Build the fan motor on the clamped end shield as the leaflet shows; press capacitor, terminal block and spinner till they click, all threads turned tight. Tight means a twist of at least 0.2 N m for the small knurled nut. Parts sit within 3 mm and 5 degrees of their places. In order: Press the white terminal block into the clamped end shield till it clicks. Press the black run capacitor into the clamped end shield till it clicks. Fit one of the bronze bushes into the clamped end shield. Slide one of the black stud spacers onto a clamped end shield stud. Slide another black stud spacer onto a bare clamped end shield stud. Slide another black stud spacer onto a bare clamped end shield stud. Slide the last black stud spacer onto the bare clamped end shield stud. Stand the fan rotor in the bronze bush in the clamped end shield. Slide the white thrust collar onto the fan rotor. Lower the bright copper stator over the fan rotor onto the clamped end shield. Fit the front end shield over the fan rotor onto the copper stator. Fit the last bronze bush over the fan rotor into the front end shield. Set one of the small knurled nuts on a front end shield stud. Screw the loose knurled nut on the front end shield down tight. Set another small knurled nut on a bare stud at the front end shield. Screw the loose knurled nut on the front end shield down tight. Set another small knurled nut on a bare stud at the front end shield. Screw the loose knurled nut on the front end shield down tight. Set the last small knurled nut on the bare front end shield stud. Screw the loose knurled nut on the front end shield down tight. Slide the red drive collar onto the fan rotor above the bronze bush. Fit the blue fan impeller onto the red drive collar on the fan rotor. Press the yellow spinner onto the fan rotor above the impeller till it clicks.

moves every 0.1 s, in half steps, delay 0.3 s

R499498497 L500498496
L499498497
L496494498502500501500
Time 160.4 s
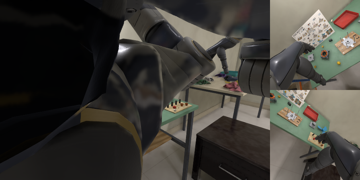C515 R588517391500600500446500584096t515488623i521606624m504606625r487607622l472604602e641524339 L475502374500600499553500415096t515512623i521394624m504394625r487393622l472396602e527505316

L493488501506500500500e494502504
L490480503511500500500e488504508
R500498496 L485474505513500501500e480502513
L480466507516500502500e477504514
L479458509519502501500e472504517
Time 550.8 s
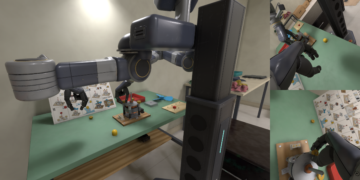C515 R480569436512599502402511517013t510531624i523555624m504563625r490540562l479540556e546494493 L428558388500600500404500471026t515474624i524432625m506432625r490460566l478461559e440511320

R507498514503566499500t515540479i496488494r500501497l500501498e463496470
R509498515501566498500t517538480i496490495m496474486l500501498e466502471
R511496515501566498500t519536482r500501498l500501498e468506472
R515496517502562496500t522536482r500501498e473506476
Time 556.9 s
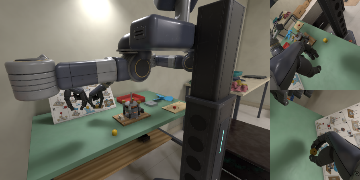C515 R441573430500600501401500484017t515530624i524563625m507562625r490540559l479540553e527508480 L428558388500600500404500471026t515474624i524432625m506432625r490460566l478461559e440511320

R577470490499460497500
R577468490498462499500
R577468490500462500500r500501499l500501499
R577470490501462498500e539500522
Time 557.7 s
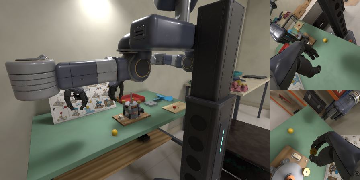C515 R474560426500600501426500433017t515530624i524563626m507562625r490542556l478542551e548506496 L428558388500600500404500471026t515474624i524432625m506432625r490460566l478461559e440511320

R548522494500476500500
R525540497501488498500
R510530497
hold
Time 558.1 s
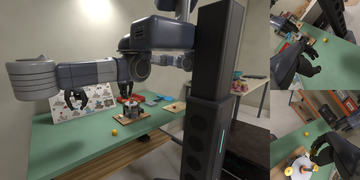C515 R489557424499600500446500416017t515530624i524563626m507562625r490542556l478542551e556508500 L428558388500600500404500471026t515474624i524432625m506432625r490460566l478461559e440511320

hold
hold
R504502502498500499500 Lt500504500i500496500m501496500
R503506503496500498500 Lt500507500i500493500m501493500
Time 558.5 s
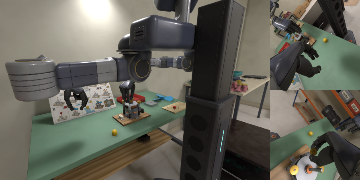C515 R490563423500600500449501414017t515530624i524563626m507562625r490542556l478542551e557512500 L428559388500600500404500471026t515474624i524432625m506432625r490460566l478461559e440511320

R503508503 Li500494500
R502506501 Lm500497500
R503506499
R503506499
hold
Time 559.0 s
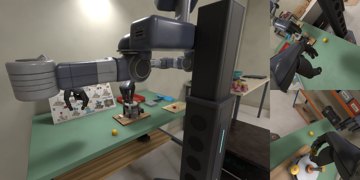C515 R491564424501600499449499414017t515530624i524563626m507562625r490542556l478542551e558514500 L428558388500600500404500471038t515480624i524426625m507426625r490460566l478461559e440511320

hold
hold
R503504499t502515495i499492497m499494498r500501500
R503510499t502516495i499491497m499493498
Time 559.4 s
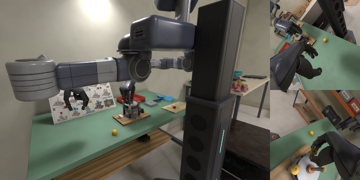C515 R490565424501600499449500414017t515530624i524563626m507562625r490542556l478542551e558515500 L428558388500600500404500471040t515481624i524426625m507426625r490460566l478461559e440511320

R503512499t502517495i498490497m499492498
R502510501500506500500i498490497
R502506501500532500500e509478504
R503502499500558500500
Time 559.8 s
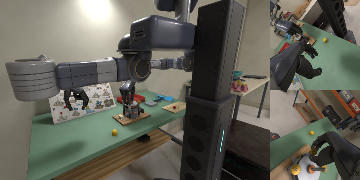C515 R491566424501600499449500414016t515531624i524563625m506562625r490543556l478542551e558515500 L428558388500600500404500471040t515481624i524426625m507426625r490460566l478461559e440511320

R504502500502568501500
R505502498500570500500e499528497
R503502497500574500500e482560491
R503500499500580500500
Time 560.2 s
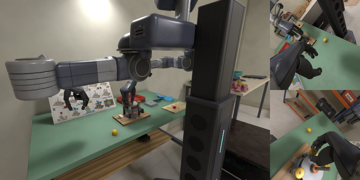C515 R491568424501600499431500428016t515530624i524562625m506561625r490543556l478542551e560511501 L428558388500600500404500471040t515481624i524426625m507426625r490460566l478461559e440511320

R503500499500568500500
R503500499499536502500
hold
hold
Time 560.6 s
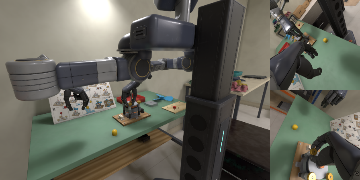C515 R491568424500600498403500475016t514530624i524562625m506561625r490543556l478542551e556516499 L428558388500600500404500471040t515481624i524426625m507426625r490460566l478461559e440511320

R503500499503498499500t502514496i499493498m500495498
R501500498503490499500t501505499i500497499m500498499
R501494498504460495500t500499500i500501500m500501500e516478509
R501488498507430492500t500498500i500502500m500502500e521452513
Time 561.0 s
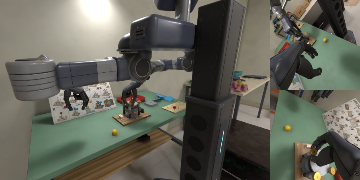C515 R491568424499600498400499491016t514530624i524562625m506561625r490543556l478542551e553518498 L428558388500600500404500471040t515481624i524426625m507426625r490460566l478461559e440511320

R501488498509418493500t500497500i500503500m500503500e511454509
R502492496510416496500
R502496496510414497500t500499500m500502500
R503498497507410499500m500502500r500499502l500498502
